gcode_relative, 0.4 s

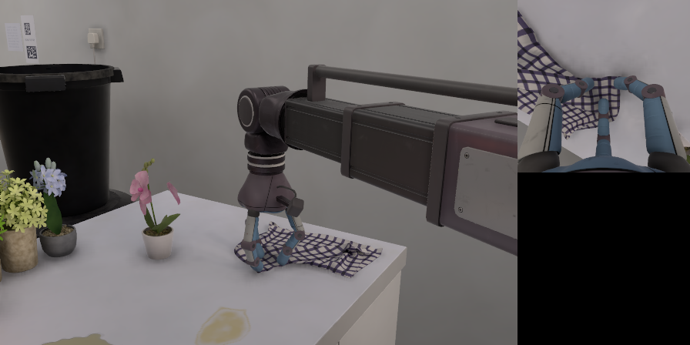R 683 208 995, -1 0 -100, 23 97 0, 34, tips 0 -25 147, 22 13 147, -22 12 147. Camera -77 369 1367, 94 -18 -28, -19 -98 0

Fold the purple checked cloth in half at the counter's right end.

G91 G1 X5.8 Y0.8 Z-0.7 A0.0 B0.0 C0.0 S20.0
M100 (thumb) 0.0 6.5 0.1
M100 (index) -4.5 -2.9 0.3
M100 (middle) 6.2 -3.1 -0.5
